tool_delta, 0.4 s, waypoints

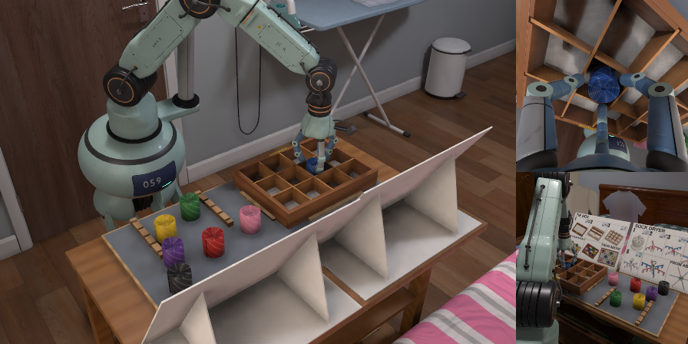R 149 792 1212, -1 100 0, -80 -1 -59, 59, tips 0 -37 146, 32 19 147, -32 19 146. Base. Camera 869, -1 56 83, 100 1 0

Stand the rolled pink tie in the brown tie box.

R501504480500500500502t500499500i501500500m499500500
